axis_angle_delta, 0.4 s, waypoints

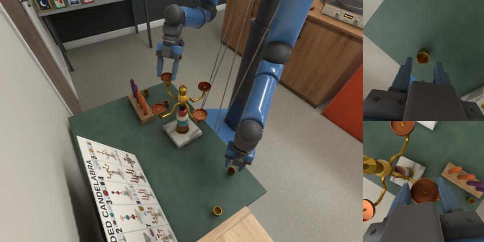R 496 41 1021, 36 30 -88, 64 -77 0, 54. L 421 446 818, 1 0 -100, 63 -77 0, 43. Base. Camera 783 640 1519, -33 -55 -77, -86 51 0

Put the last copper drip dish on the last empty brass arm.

right position: 0.0 0.1 -1.0; rotation: 0.40 -0.08 0.91 0.3; gripper: 4.4
left position: 0.0 0.1 -1.5; rotation: 0.17 -0.19 0.97 0.6
base: 0.0 0.0 0.0
